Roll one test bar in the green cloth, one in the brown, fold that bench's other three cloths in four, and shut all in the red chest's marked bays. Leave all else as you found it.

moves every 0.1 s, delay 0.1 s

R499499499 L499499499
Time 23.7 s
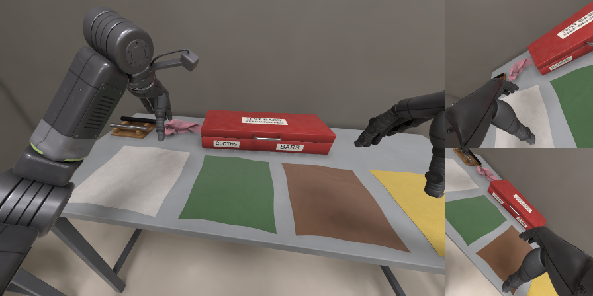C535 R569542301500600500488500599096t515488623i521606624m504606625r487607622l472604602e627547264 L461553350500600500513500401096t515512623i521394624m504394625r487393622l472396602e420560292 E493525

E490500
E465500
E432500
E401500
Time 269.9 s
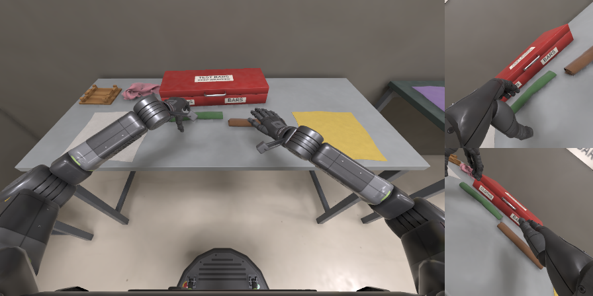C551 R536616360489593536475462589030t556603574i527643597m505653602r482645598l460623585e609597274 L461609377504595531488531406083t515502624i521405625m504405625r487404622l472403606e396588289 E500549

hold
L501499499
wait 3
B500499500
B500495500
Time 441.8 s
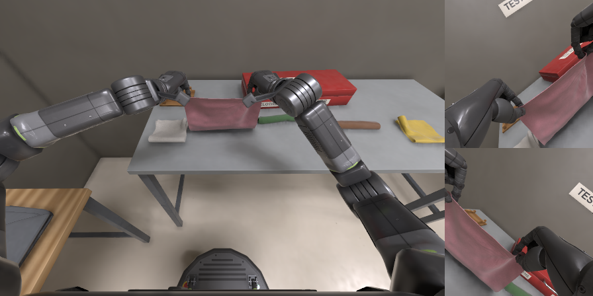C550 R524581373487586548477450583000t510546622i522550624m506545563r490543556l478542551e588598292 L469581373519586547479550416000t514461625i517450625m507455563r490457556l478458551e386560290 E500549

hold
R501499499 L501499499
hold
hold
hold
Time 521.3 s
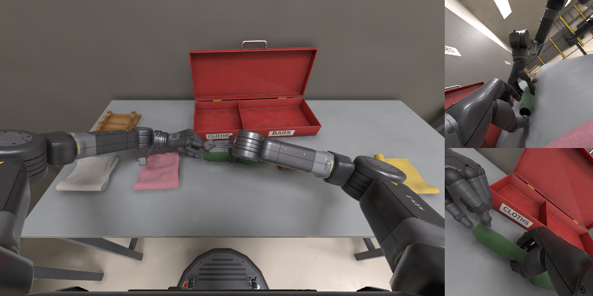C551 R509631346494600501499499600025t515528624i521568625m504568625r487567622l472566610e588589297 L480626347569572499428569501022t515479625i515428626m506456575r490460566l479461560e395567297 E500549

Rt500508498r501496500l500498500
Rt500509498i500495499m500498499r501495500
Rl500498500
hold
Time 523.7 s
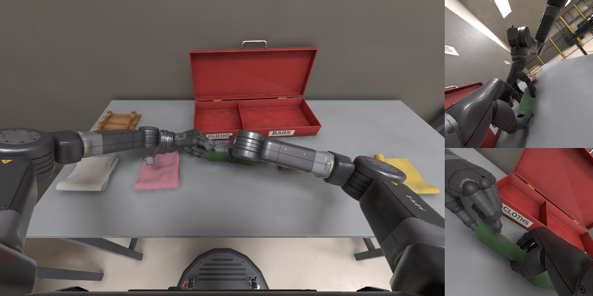C551 R509631346493600501499499600024t515528625i521567625m504566625r487564623l472563609e588589297 L485626347569572499428569501024t514480624i515428626m506456575r490460566l479461560e398567298 E500549

Rm500498500 Lt501496500
hold
Lt501495500
Rl500499500
Rt501511497i500494499
L503499499t501495499
L504499499
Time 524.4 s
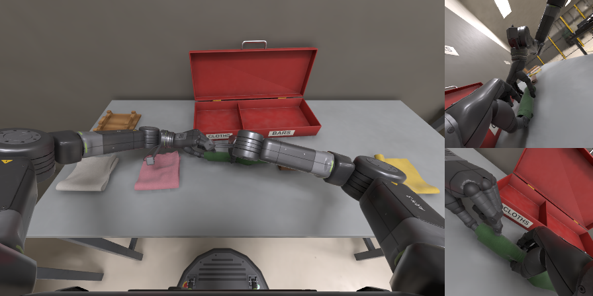C551 R509631346493600501499499600024t515528625i521567626m504565625r487564623l472563609e588589297 L486626347569572499428569501023t515479625i515428626m506456575r490460566l479461560e398567298 E500549

Rm501498499 L506499498
L507499498
L508499499
L508499499
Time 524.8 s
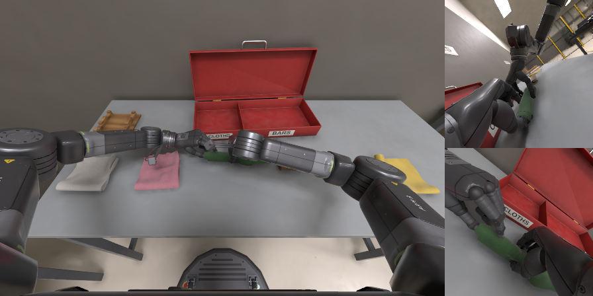C551 R509631346494600501499499600024t515528624i521567626m504565625r487564622l472563609e588590297 L487626347569572499428569501022t515479624i515428626m506456575r490460566l479461560e398568299 E500549

L507499499
L505499498t502496500
hold
L503498498
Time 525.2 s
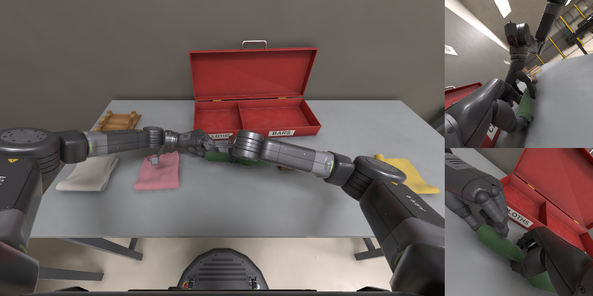C551 R509631346493600501499499600024t515528624i521567626m504565625r487564622l472562609e588590297 L489626347569572499428569501021t515478624i515428626m506456575r490460566l479461560e399568299 E500549

Lt501497500
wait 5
Lt500497500
L500499498
L497499498t500497499
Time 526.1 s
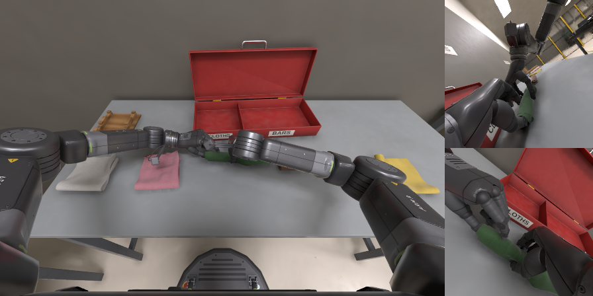C551 R509631346493600501499499600024t515528624i521567626m504565625r487564622l472562609e588590297 L489626347569572499428569501022t515478625i515428626m506456575r490460566l479461560e400568300 E500549

L493498498
L489498499t500500499
L486497499t500503501
L484497499
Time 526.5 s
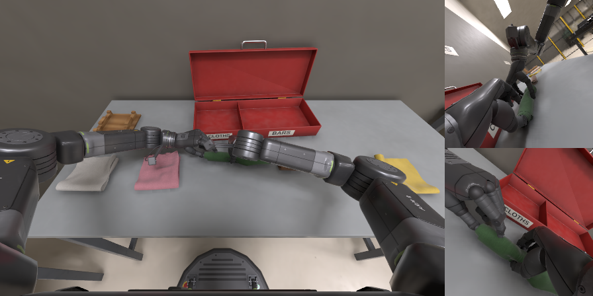C551 R508631346493600501499499600024t515528624i521567626m504565625r487564622l472562609e588590297 L486626347569572499428569501019t516476624i515428626m506456575r490460566l479461560e398568299 E500549

L483495498500499500500
L483492498500496501500
L483489497500492503500
L482487496500488505500
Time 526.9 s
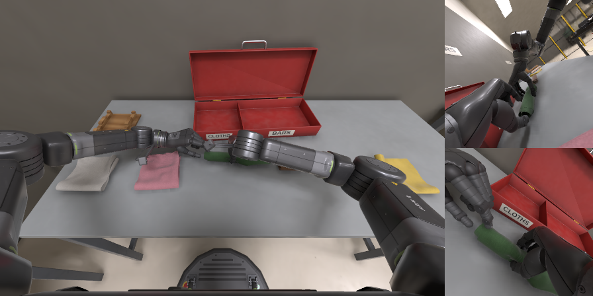C551 R509631346493600501499499600024t515528624i521567626m504565625r487564622l472562609e588590297 L479624347569572501428569499022t515479625i515428626m506456575r490460566l479461560e393566295 E500549

L482486494499486506500
L483487494499485506500
L485489494499485505500t500501500i500499500
L486490493499486505500
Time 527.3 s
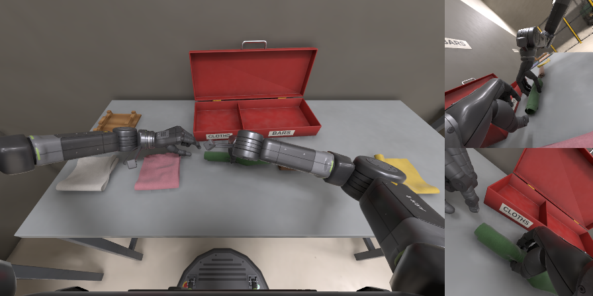C550 R509631346493600501499499600024t515528624i521567626m504565625r487564622l472562609e588590298 L471619345561578513424563483022t515479625i515428626m506456575r490460566l479461560e382559286 E500549

L486491492498487505500t500502500i500498500
L486492492498486505500
L487493491498485506500t500502500i500498500
L487492490497485506500
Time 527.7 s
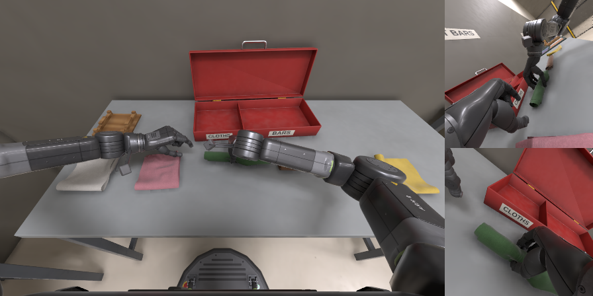C550 R509631346493600501499499600024t515528624i521567626m504565625r487564622l472562609e588590298 L464616343551583523425556465024t515480625i515426626m506456575r490460566l479461560e374555275 E500549

L487492489496485506500t500502500i500498500
L488493489496484506500
L488493489496483506500t500502500i500498500
L488493489495484505500
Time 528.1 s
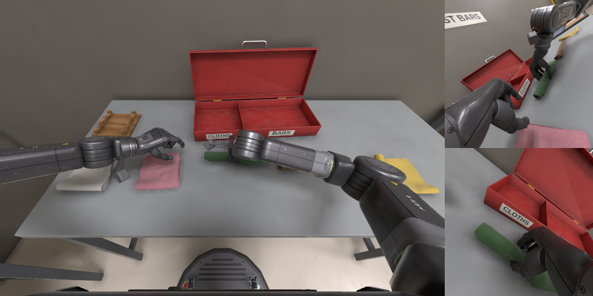C550 R509631346493600501499499600024t515528624i521567626m504565625r487564622l472562609e588590298 L458613339537588529431547445027t515482625i515424626m506456575r490460566l479461560e369550267 E500549

L488493489495484505500t500502500i500498500
L489494488495484505500e495499486
L489494488495484505500t500502500i500498500e496504487
L489495488494485505500e496504489
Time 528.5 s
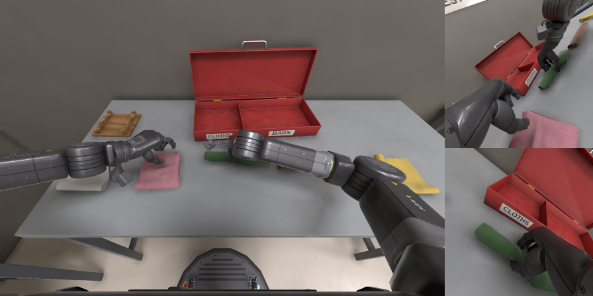C550 R509631346493600501499499600024t515528624i521567626m504565625r487564622l472562609e588590298 L451611335524592530444538426030t515484625i515422626m506456575r490460566l479461560e367547260 E500549

L490495488494486504500t500502500i500498500e497502492
L491495489495486503500
L491495491495487503500t500502500
L492495491495488502500i500499500
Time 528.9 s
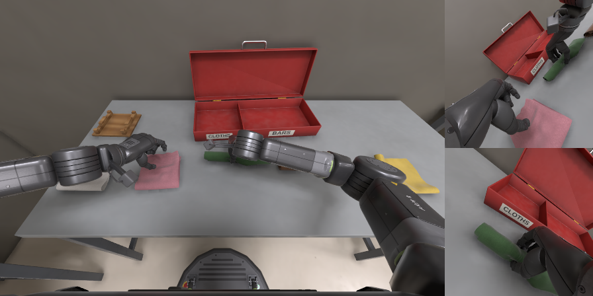C550 R509631347493600501499499600024t515528624i521567626m504565625r487564622l472562609e588590298 L446609330512596526460529413033t515486625i515420626m506456575r490460566l479461560e365549256 E500549

L493496492495489502500t500503500i500498500
L494497493496491502500
L495497493496492501500i500498500
L496497494497493501500
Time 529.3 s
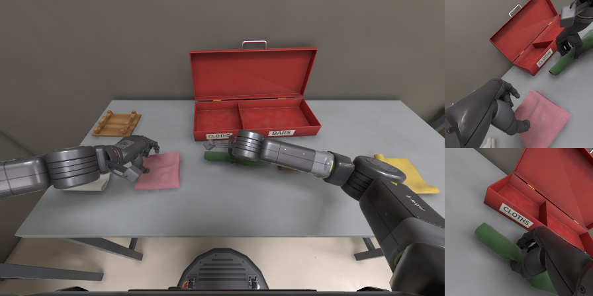C550 R509631346493600501499499600024t515528624i521567626m504565625r487564622l472562609e588590298 L442608326506598521475521406036t515488625i515418626m506456575r490460566l479461560e365548256 E500549

L498497496498495501500t500502500i500498500
L499498497499497501500
hold
L500499499499499500500
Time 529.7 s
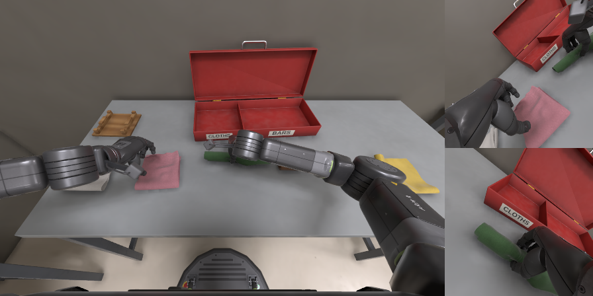C550 R509631346493600501499499600024t515528624i521567626m504565625r487564622l472562609e588590298 L440608324503598518482518403039t515490625i515416626m506456575r490460566l479461560e365548256 E500549

hold
hold
hold
Rt501513497i500493498m500497499
Rt501519495i500490497m500495499
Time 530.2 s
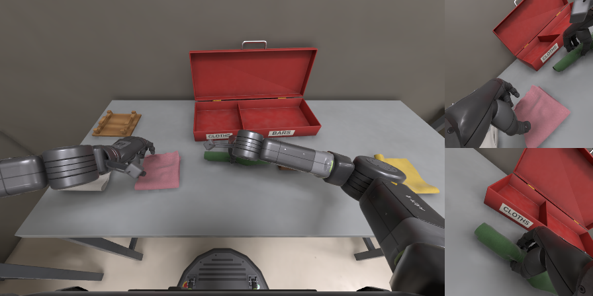C550 R509631346493600501499499600024t515528624i521567626m504565625r487564622l472562609e588590298 L440608324503599517483517403040t515491625i515416626m506456575r490460566l479461560e365548256 E500549

R501496499t502521494i500489497
R501494499
R501490500m500495498r501496499
R501486500t501519494i499490497
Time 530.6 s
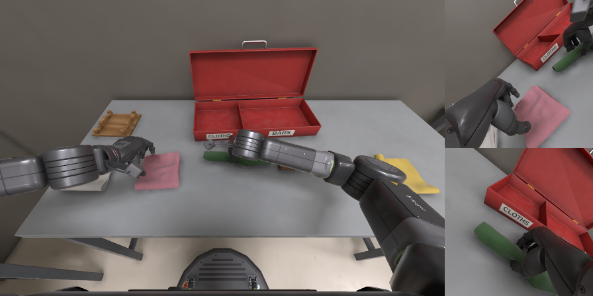C550 R509630346494600501499499600024t516528625i521567626m504565626r487564623l472562609e588589298 L440608324503599517483517403040t515491625i515416626m506456575r490460566l479461560e365548256 E500549

R501484500t501517495l500499500
R501483499i500491498r500496499
R501485499t500516496m500496499
R500489499
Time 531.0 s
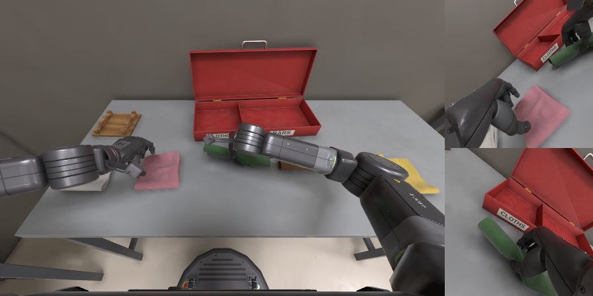C550 R509624347493600501499499600024t516528625i521567626m504565626r487562622l472561609e588587299 L440608324503599517483517403040t515491625i515416626m506456575r490460566l479461560e365548256 E500549

R501494499t499504499i500497499m500499499r500500499l500503500
R501496499t499509498i500495499m500497499r500497499l500500501
Rt500514497i499492498m500496499
Rt500511497
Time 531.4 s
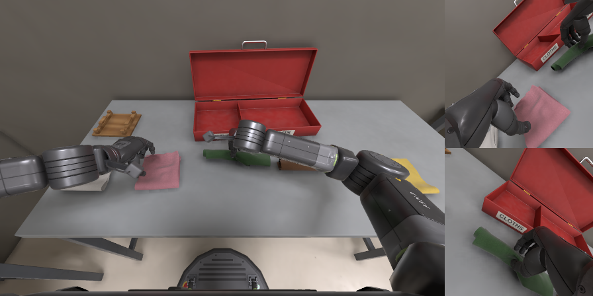C550 R509622347493600502499498600016t515533624i521564625m504564625r487561621l472563609e588587299 L440608324503599517483517403040t515491625i515416626m506456575r490460566l479461560e365548256 E500549

R501502499t499495501i500501500m500500501r500504500l500504500
Rt499491502
R501501499m500501500
Ri500501501
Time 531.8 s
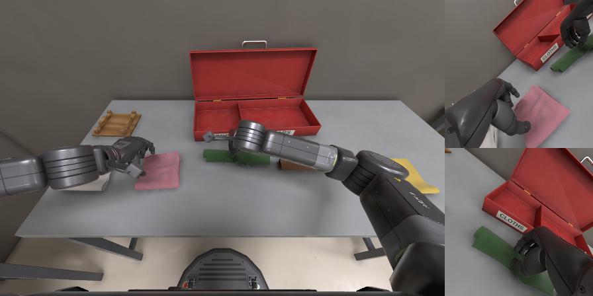C550 R509623347493600501499499600016t515532624i521563625m504563626r487563621l472566610e588587300 L440608324503599517483517403040t515491625i515416626m506456575r490460566l479461560e365548257 E500549

hold
hold
hold
hold
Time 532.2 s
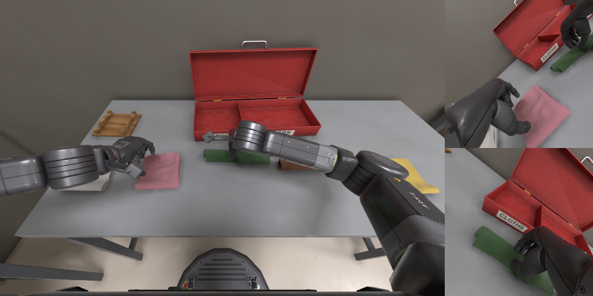C550 R509623347493600501499499600018t515530624i521563626m504563625r487564621l472566610e588587300 L440608324503599517483517403040t515491625i515416626m506456575r490460566l479461560e365548257 E500549

hold
hold
hold
hold
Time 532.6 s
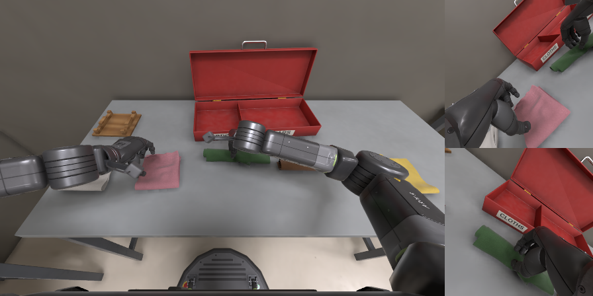C550 R509623347493600501499499600018t515530624i521563626m504563625r487564621l472566610e588587300 L440608324503599517483517403040t515491625i515416626m506456575r490460566l479461560e365548257 E500549

hold
hold
hold
hold
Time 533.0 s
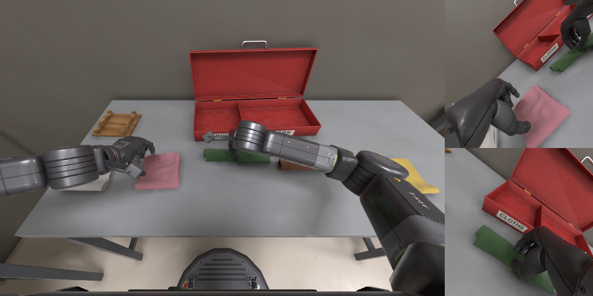C550 R509623347493600501499499600018t515530624i521563626m504563625r487564621l472566610e588587300 L440608324503599517483517403040t515491625i515416626m506456575r490460566l479461560e365548257 E500549

Lt500501500i500498500m500500501
Lt500506500i501493500m499499513r500500504l500501502
Lt500514500i504487501m498487534r499497528l502504514
Lt500518499i505486500m498457546r497469552l499488539
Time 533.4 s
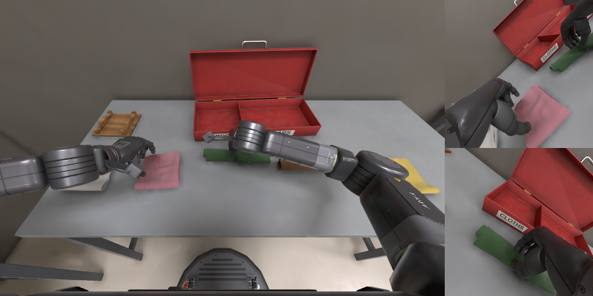C550 R509623347493600501499499600018t515530624i521563626m504563625r487564621l472566610e588587300 L440608324503599517483517403046t515494625i516411626m506457584r490461569l479462561e365548257 E500549

Lt501515498i505487498m499447534r497441548l493456545
Lm500455514r499444524l491437526
Lm500476501r500464502l494450502
Lm500489499r501485498l500479495
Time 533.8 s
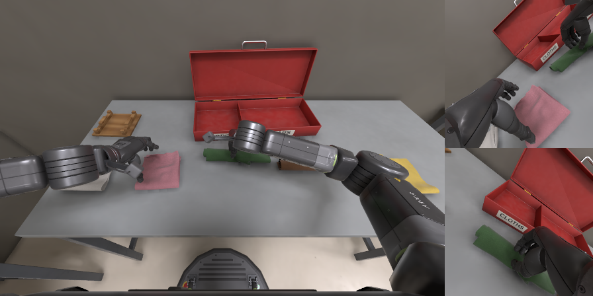C550 R509623347493600501499499600018t515530624i521563626m504563625r487564621l472566610e588587299 L440608324503599517483517403096t515512623i521395624m504401626r487404624l472411609e365548257 E500549

Li500501500m500499499r500496499l501494497
L502500498t500496501i500505501m500504500r500503499l500498499
L502502497499499500500t500495501m500505500l499500500
L503506496498498500500t500492501i500507500m500506500r500504500l500503502
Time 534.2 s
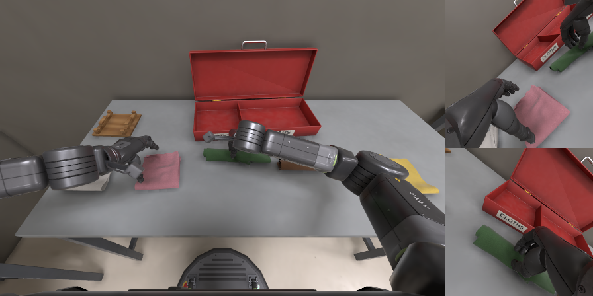C550 R509623347493600501499499600018t515530624i521563626m504563625r487564621l472566610e588587300 L440608324503599517483517403096t515510624i521398625m504398625r488398622l472399604e365548257 E500549

L503509495497497499500t500493500i500506500m500506500r500506500l500503502
L504512493497496499500t499494500i500505500m500505500l501507503
L504515491496495499500t499494500i500506500m500506500r500505500l500504502
L504516490496495498500t500494500i500511500m500510500r500508500l500507503
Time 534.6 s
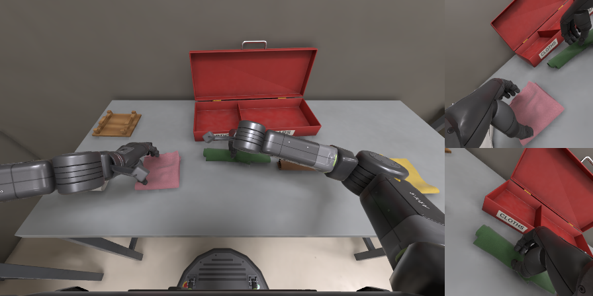C550 R509623347494600501499499600018t515530624i521563626m504563625r487564621l472566610e588587299 L441613321504599513489513402081t515501624i521406625m504405625r488404621l472405607e366548259 E500549

L504517490496495498500t500494500i500506500m500506500r500511500l500508502
L504517491496495499500t500490500i500505500m500508500r500512500l500511501
L504517492496495499500t500488500i500506500r500505500l500505500e504502512
Re501497501 L503515493497496499500t500488500i500511500m500510500r500507500l500507500
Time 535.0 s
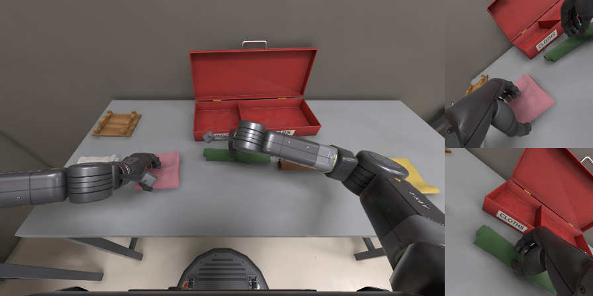C550 R509623347494600501499499600018t515530624i521563626m504563625r487564621l472566610e588587300 L443621317506600507497507400062t515491624i521415625m504415625r488417621l472416609e368551263 E500549

L503512494498498499500t500501500i500501500m500501500r500504500l500503500
L502511495500499500500t500495500i500503500m500502500r500506500l500505500
L501511496502499500500t500499500i500503500m500503500r500502500l500502500
L500509497504500500500t500496500i500505500m500505500r500505500l500505500
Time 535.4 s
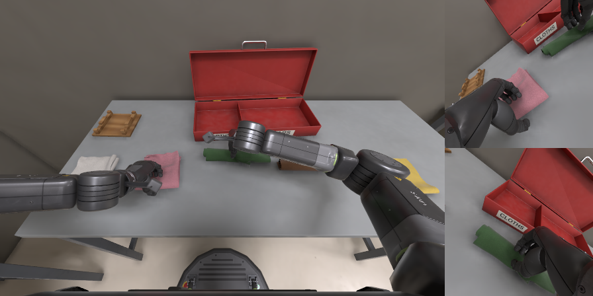C550 R509623347494600501499499600018t515530624i521563626m504563625r487564621l472566610e588586300 L443627315506600505500505400049t515484624i521421625m504419625r488423622l472421609e369552266 E500549

L500508497505500500500t500496500i500505500m500505500r500505500l500505500
L501506497506500500500t500496500i500505500m500505500r500505500
L502504497505500500500t500496500i500505500m500505500
L502502498503500500500t500499500i500501500m499500500r500503500l500502500
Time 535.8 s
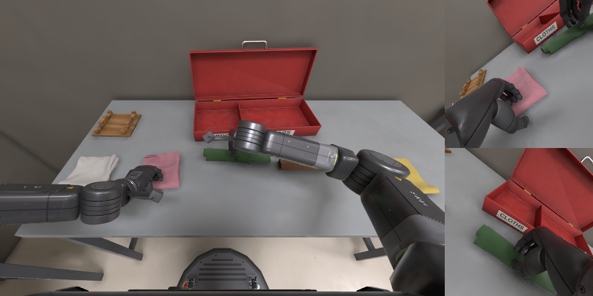C550 R509623347493600501499499600018t515530624i521563626m504563625r487564621l472566610e588586300 L444630314507599513500513401037t514479624i521429625m504427625r488428622l472427609e369556266 E500549

Lt501493499i500503499m500501499r500504500l500504500
Lt502486497i500507498m500503499r500504500l500504500
Lt503480495i499510498m500506499
Li499508498m500505499r500502500l501502500
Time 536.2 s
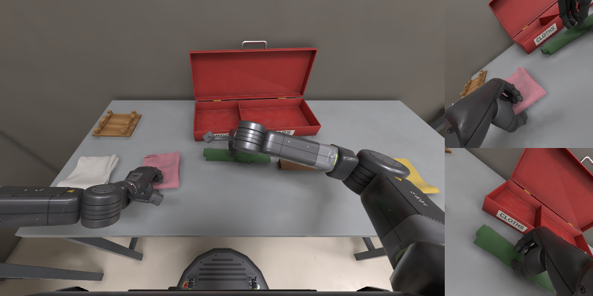C550 R509623347493600501499499600018t515530624i521563626m504563625r487564621l472566610e588586300 L444631314507599514500514401023t515469622i521434624m504429624r488432622l472430609e369557266 E500549

Lt499511503i500494502m500499501r500496500l501496500
hold
Lm500497502
Lt499508502m500499501
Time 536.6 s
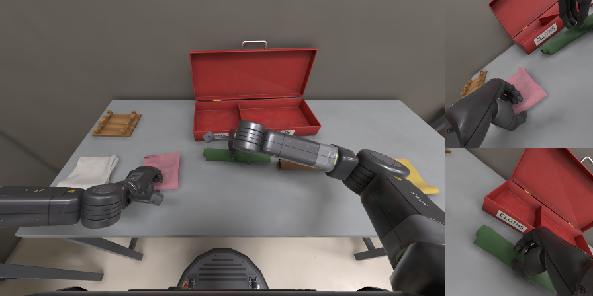C550 R509623347493600501499499600018t515530624i521563626m504563625r487564621l472566610e588586300 L444631314507599515500515401026t516471623i521431625m504430625r488429622l473427609e369557266 E500549

Lt499508501
L500501499t499508501
Lt499509501
Lt499509502
hold
Lt499509501
Lt499510501
hold
L500502498502500500500t499510501
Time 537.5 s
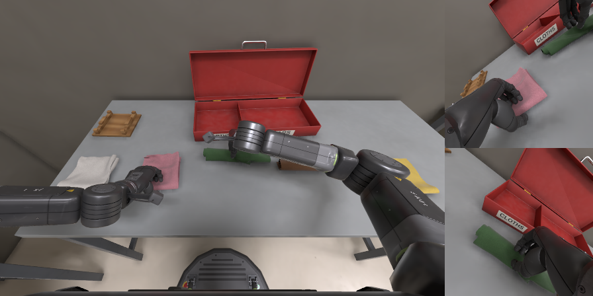C550 R509623347493600501499499600018t515530624i521563626m504563625r487564621l472566610e588586300 L443630315507599514500514401031t516475624i521430626m504429626r488429622l473427609e369556266 E500549

L500501498504500500500t498510501
L500502498505500500500
L500502499505500500500t499503501i500501500m500501500r500503500l500503500
L500502499504500501500t500495499i500504499m500503499e499508497
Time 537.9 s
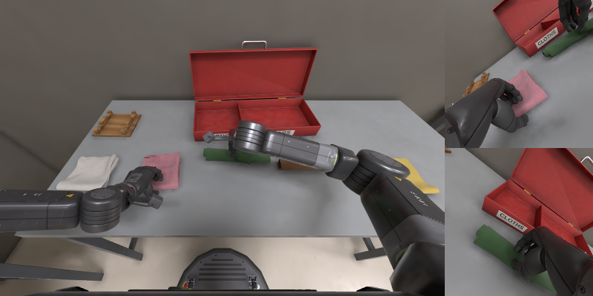C550 R509623347493600501499499600018t515530624i521563626m504563625r487564621l472566610e588586300 L444630315507598520500520402033t515478624i521430626m504429626r488429622l473427609e368558265 E500549

L500503500504500501500t501489498i500506499m500504499r500505500l500505500e499509497
L500503501504500500500t501483496i500509498m500505498
L500502502505500500500m500504499r500505500l500505500
L500500502505500500500t501489497i500507498m500505499
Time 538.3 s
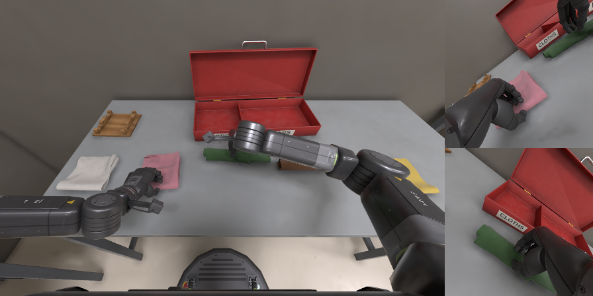C550 R509623347493600501499499600018t515530624i521563626m504563625r487564621l472566610e588586300 L444630315507596526500526403013t516464622i521438624m504434624r488434622l473432609e368560264 E500549

L501499501504500500500t500495499i500504499r500505500l500505500
L501499501505499500500t500493498i500505499m500504499
L501500500505500500500i500505499m500503500r500504500l500504500
L501500500505500500500t501493498i500505499m500503500
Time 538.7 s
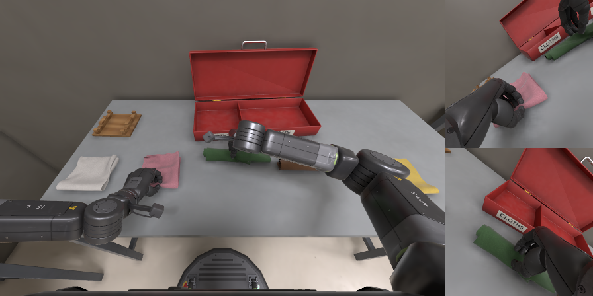C550 R509623347493600501499499600018t515530624i521563626m504563625r487564621l472566610e588586300 L444631316507594533500533405003t516458620i521442623m504439623r488440622l473438609e368562264 E500549

Li499506499m500503500r500503500l500502500
L501499500502500500500t501494498i499506499m500503500l500502500
Lt501493497i500507498m500504499r500503500l500503500
Lt501492497i500507498l500503500
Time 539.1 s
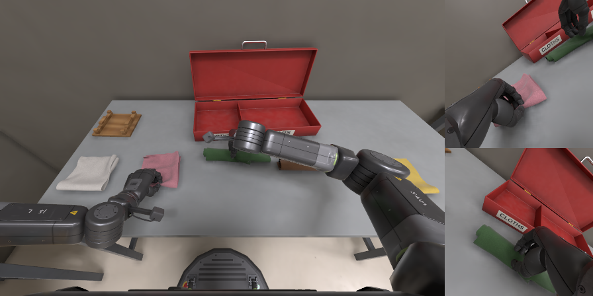C550 R509623347493600501499499600018t515530624i521563626m504563625r487564621l472566610e588586300 L444631316507593537500537407000t516457621i520444624m504441624r488443622l472441609e369563264 E500549

Lt501491497m500503499r500502500
hold
Li499508497m500503499r500502500l500501500
Ll500502500
